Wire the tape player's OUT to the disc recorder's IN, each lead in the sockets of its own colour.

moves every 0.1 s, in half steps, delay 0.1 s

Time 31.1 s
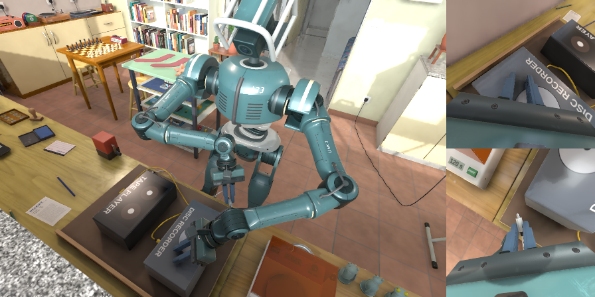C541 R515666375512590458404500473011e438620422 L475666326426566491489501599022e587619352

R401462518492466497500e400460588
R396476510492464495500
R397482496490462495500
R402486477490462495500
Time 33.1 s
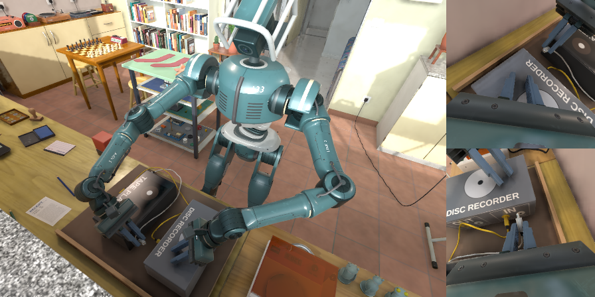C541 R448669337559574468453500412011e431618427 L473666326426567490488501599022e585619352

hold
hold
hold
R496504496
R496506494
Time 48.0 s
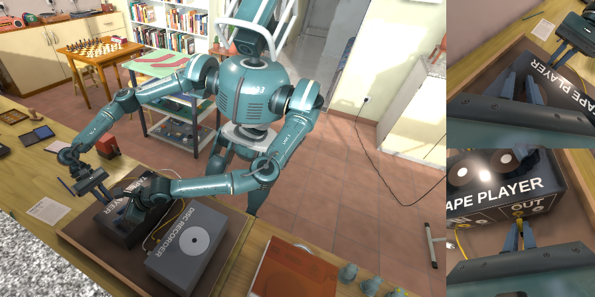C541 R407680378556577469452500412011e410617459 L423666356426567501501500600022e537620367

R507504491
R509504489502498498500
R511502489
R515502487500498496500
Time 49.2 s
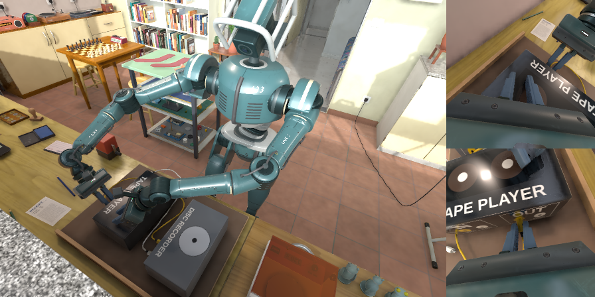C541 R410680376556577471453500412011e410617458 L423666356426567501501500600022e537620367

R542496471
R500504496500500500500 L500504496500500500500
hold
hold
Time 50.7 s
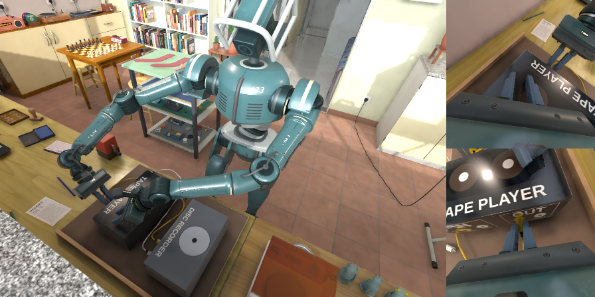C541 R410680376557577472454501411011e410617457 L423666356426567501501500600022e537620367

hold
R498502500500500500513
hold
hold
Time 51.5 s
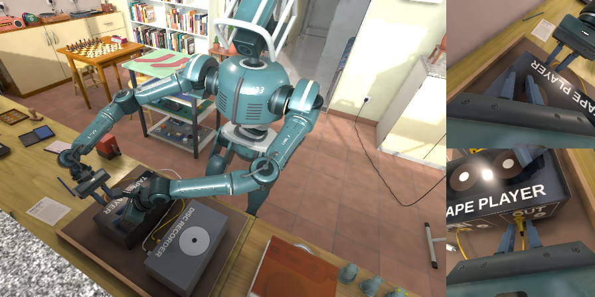C541 R409679377557577472454501411024e410617458 L423666356426567501501500600022e537620367

R475436516500510502500
R482426521502520504500
R491430537506538506500
R500446550508556505503
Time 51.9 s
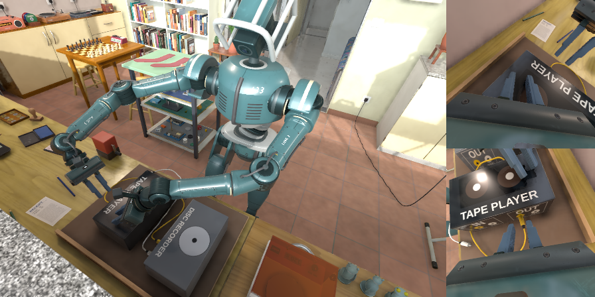C541 R405666380551579466445500417024e407611465 L423666356426567501501500600022e537620367

R509470564508570505500
R519490567510576505504
R525500568510578503500
R529504566510576501500
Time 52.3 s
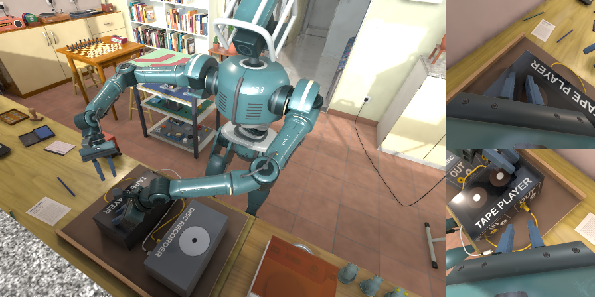C541 R407660393525584452411500455028e404603491 L423666356426567501501500600022e537620367

R531506562508574499500
R535508560508572499504
R538510555508572499500
R542514553508574499500
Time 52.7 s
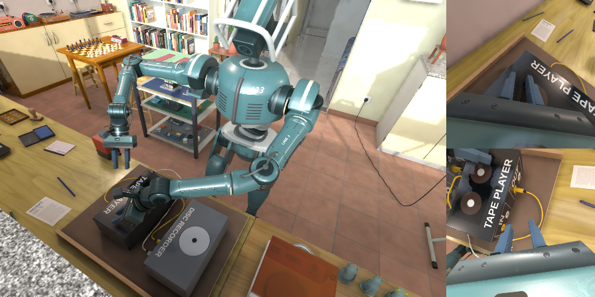C541 R413661406497587450400500506032e408600507 L423666356426567501501500600022e537620367

R546516553506576498500
R552518554504578498503
R552530552504576498500
R548544545502570500500e483524439
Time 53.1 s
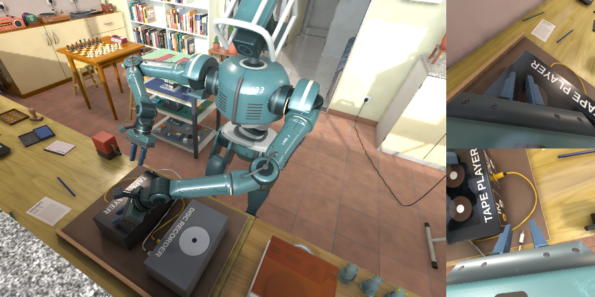C541 R424664418473588461417500556035e408601508 L423666356426567501501500600022e537620367

R532558530500552502500
R517568513498532502500
R506568506498518502500
R502556502498510502500
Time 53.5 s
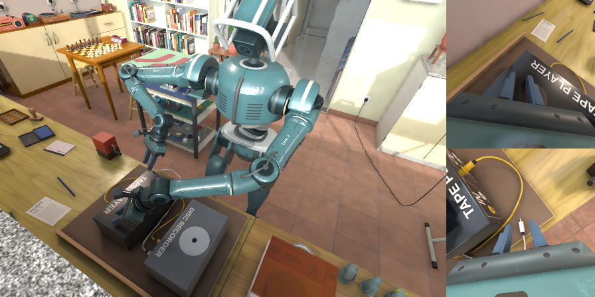C541 R429677423461587471440500580035e406607497 L423666356426567501501500600022e537620367

R500534500
hold
hold
R500500500
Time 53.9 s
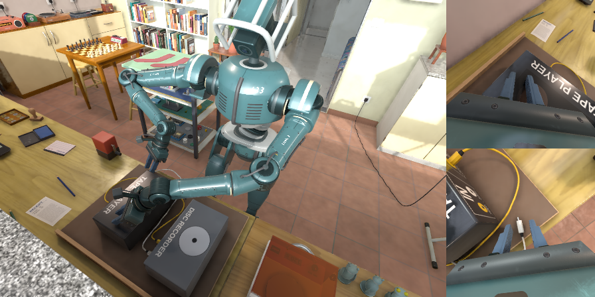C541 R430683423459587471442500582035e406611494 L423666356426567501501500600022e537620367

hold
hold
hold
R502498502
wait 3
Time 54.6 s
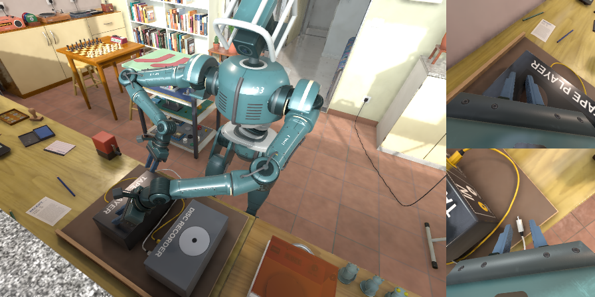C541 R430682423459587471442500582035e406611494 L423666356426567501501500600022e537620367

R502510496500500500488
R502520494500498500485
R502522496
R500518498
R500516498
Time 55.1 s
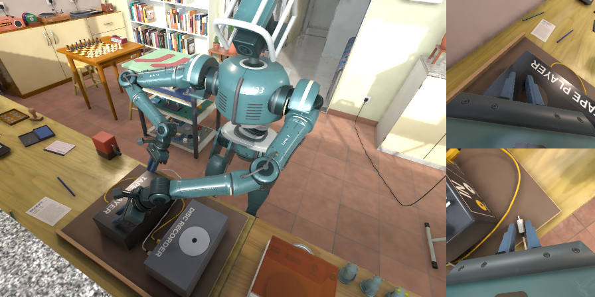C541 R430685423460587471441500581020e406612493 L423666356426567501501500600022e537620367

R500514498
hold
R500508500500500500479
hold
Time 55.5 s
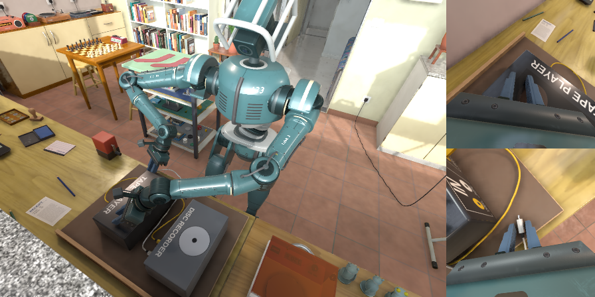C541 R430687422459586471441500581021e406613492 L423666356426567501501500600022e537620367

R500508498500500498500
hold
hold
hold
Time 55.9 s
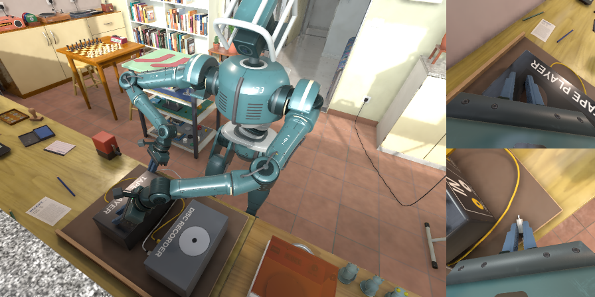C541 R430687423459586471442499581011e406613492 L423666356426567501501500600022e537620367

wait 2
R502488496502492496500
R502464494504480494500
R499432492505466492500
R503412492509456491500
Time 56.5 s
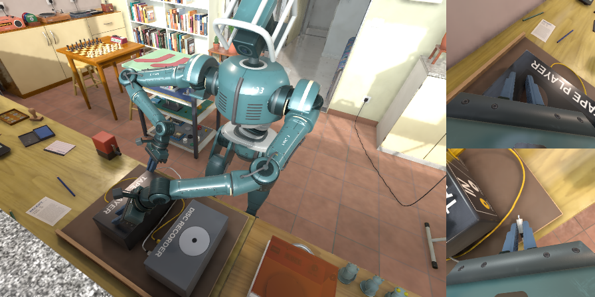C541 R430682422464588469434499575011e406611494 L423666356426567501501500600022e537620367

R509402485508442493500
R514404479504430496500
R518408477500422498500
R522410476498420498500
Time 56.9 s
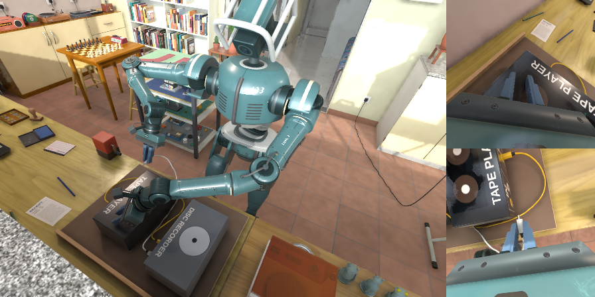C541 R432662419483591462409500540011e407602505 L423666356426567501501500600022e537620367

R526412476496422498500
R530408474492422499500
R536404473486424495500
R540402475479428492500
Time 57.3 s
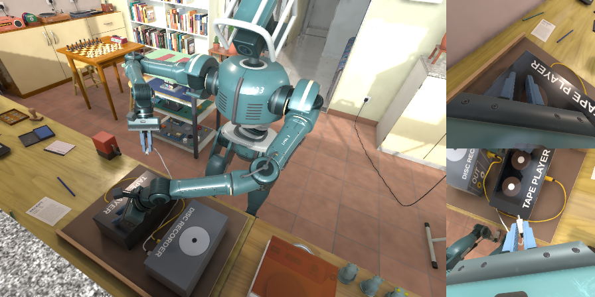C541 R438643414508589456401501486011e409598509 L423666356426567501501500600022e537620367

R544400477473434488500
R548398476469440482500
R550400478468446480500e497488486
R547406480470452480500e496488480
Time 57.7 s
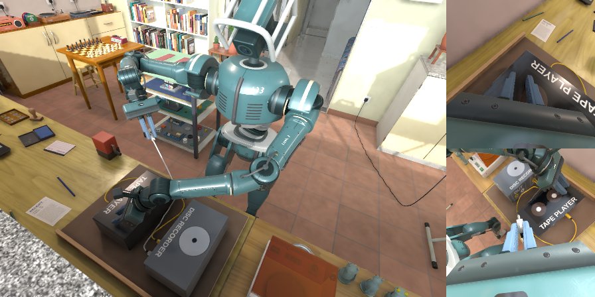C541 R448622409538577449418503443011e408596508 L423666356426567501501500600022e537620367

R537426485475462484500e494492480
R525448490483474489500e495496484
R512472495492486495500 L502504498
hold
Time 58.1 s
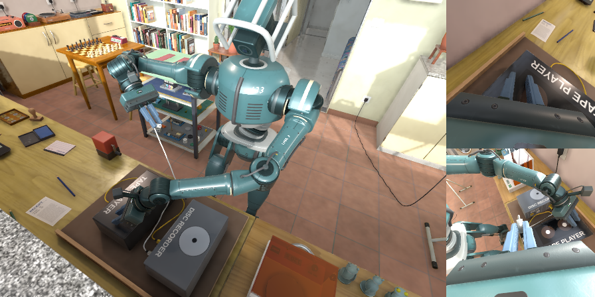C541 R454608406557565450434500425011e407594505 L423666356426567501501500600022e537620367

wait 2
R500502500
hold
R490504503
R470508504500498498500
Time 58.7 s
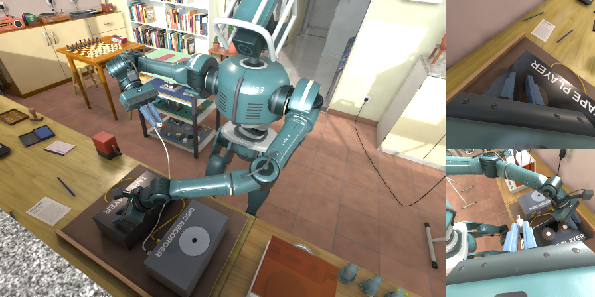C541 R455608406558565450435500424011e407594504 L423666356426567501501500600022e537620367

R446514508498496498500
R423520512498496498500
R407524513498496498500
R399528512500494498500
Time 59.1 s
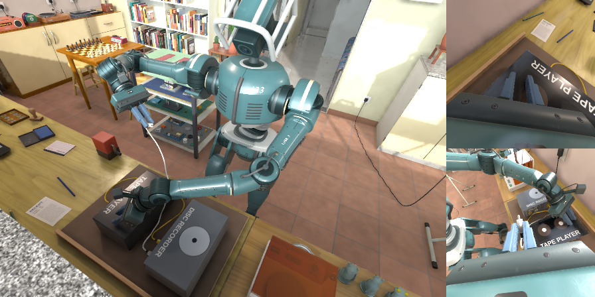C541 R445610407560563451437500423011e408595508 L423666356426567501501500600022e537620367

R398532506500494500500
R400538498500494502500
R405544487500496504500
R410550475502496506500
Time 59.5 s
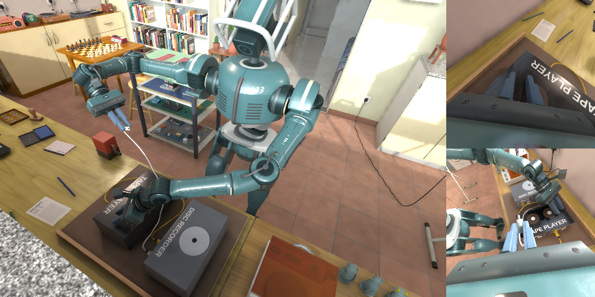C541 R424617409563563453440500420011e408596507 L423666356426567501501500600022e537620367

R415556464504496506500
R420560454505496508500e484508425
R426564449505496508500e488506415
R426564445505496510500
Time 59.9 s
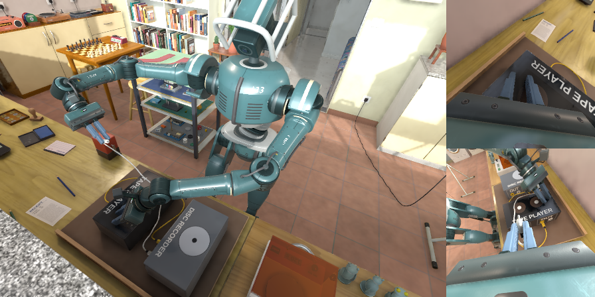C541 R406628403562566457443500418011e405598495 L423666356426567501501500600022e537620367

R434566445507496512500
R447572440507496514500
R465580434509494515500
R487584433511494519500
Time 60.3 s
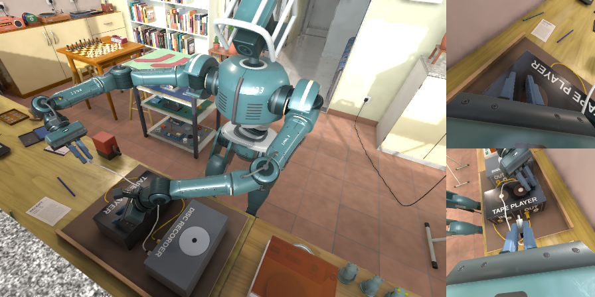C541 R392642392559572462446500416011e404601474 L423666355426567501501500600022e537620367

R509584431512494521500
R523582432512494523500
R530578440512494521500 L500508500
R527572454509496515500 L500516500500500496500
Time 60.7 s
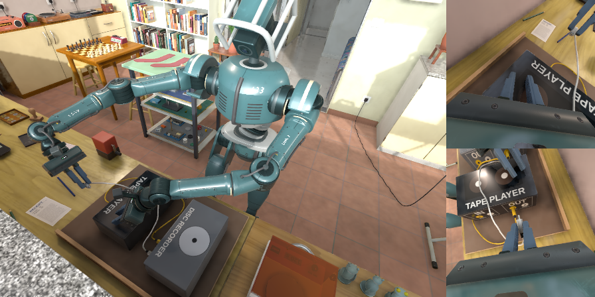C541 R393659378550582471450500413011e409606455 L423666355426567501501500600022e537620367

R524568468505498510500 L500524502502500494500
R520566478 L502532502501500492500
R519560485 L504538498499500490500
R515550487 L506546498499500488500
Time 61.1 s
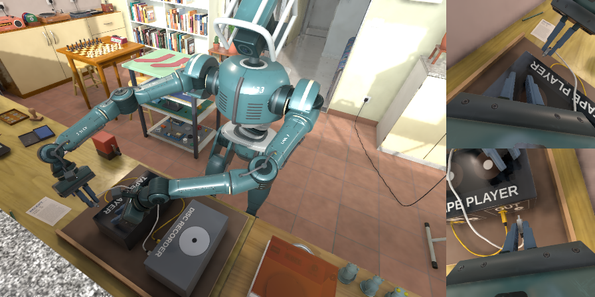C541 R398673371544587476453500412011e414611446 L422666356426567501501500600022e536620368

R511536491 L506550498
R504520494
R498508496
hold
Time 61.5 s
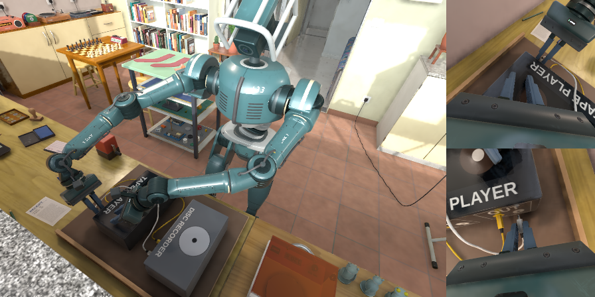C541 R401680369544587476453499412011e416614444 L421666356426567501501500600022e535620368

hold
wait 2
R494506496
R494506494
hold
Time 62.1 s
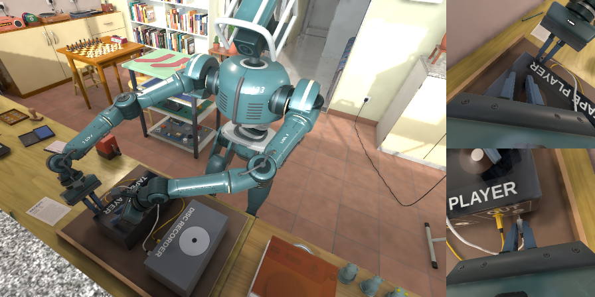C541 R401680369544587476453499412011e416615444 L421666356426567501501500600022e535620368

hold
hold
R498504496502500502500
R500504496504500506500
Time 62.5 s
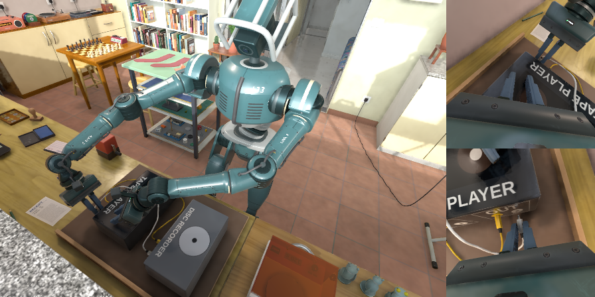C541 R401680369544587476453499412011e417615443 L421666356426567501501500600022e535620368

R504502494507500510500
R506502494507500510500
R506502494505500508500
R506504494
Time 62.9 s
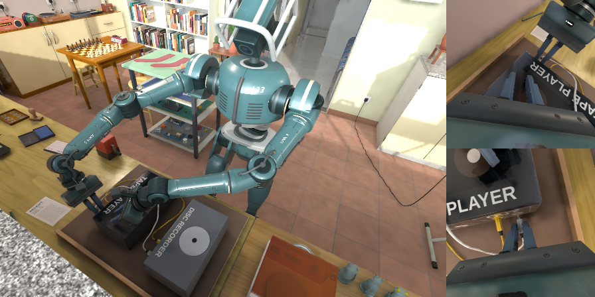C541 R402680368538590479453500412011e416613444 L421666356426567501501500600022e535620368

R507504491
R507504489
R509504489500498498500
R513504487
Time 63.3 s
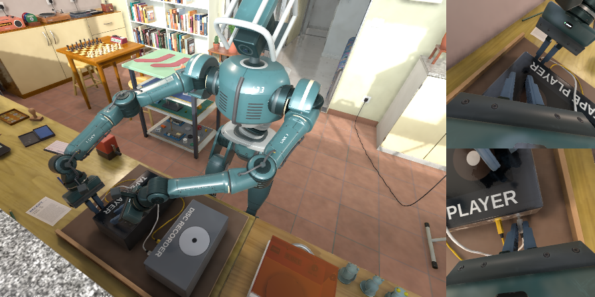C541 R403680368536591480452499412011e415612444 L421666356426567501501500600022e535620368

R515502487
R519502485500498496500
R521502482498496494500
R525502480
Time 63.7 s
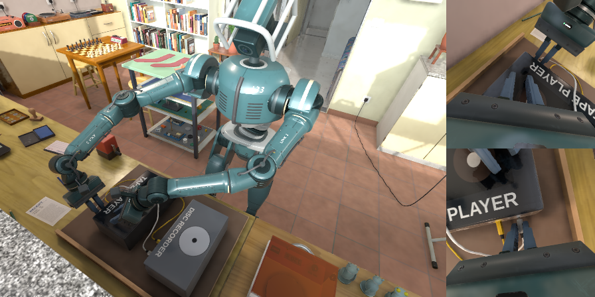C541 R404680368536591481453500412011e415612444 L421666356426567501501500600022e535620368

R528500478
R530500478
R532500475495496492500
R532498475495496490500
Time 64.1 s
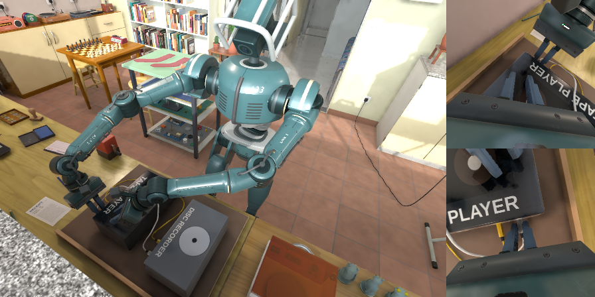C541 R405680367536592481453500412011e416612444 L421666356426567501501500600022e535620368

R536498473495496490500
R540496471
R544496469495494490500
R500504496500500500500 L500504496500500500500
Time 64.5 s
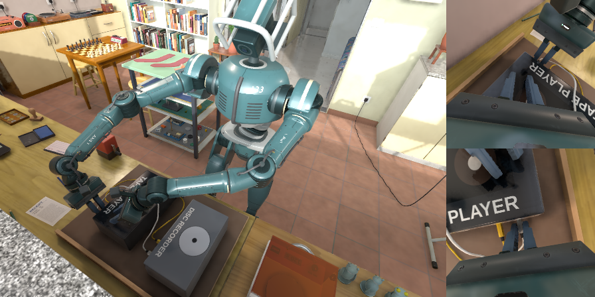C541 R405680367536591481453500412011e416612443 L421666356426567501501500600022e535620368

hold
hold
hold
hold
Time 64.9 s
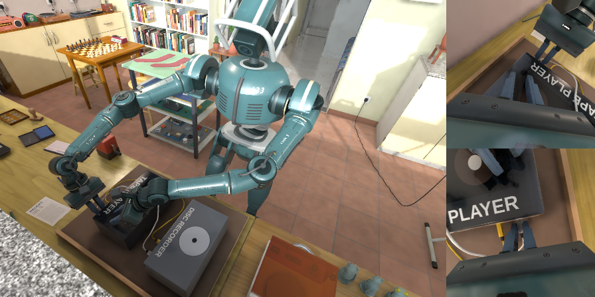C541 R405680367536592482454501411011e416612443 L421666356425567501501500600022e535620368

hold
R500504496
R496504498
hold
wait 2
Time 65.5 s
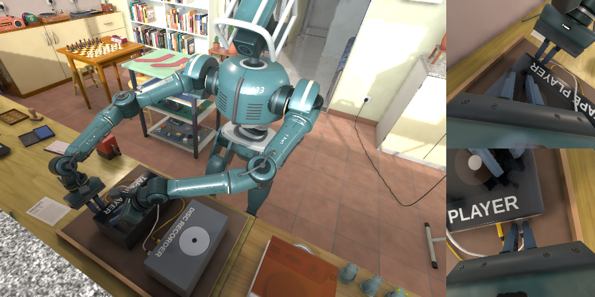C541 R405680367536591482454501411011e416612444 L421666356426567501501500600023e535620368

R500502500500500500500
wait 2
R498502500 L502504498
R498502500500500500513
hold
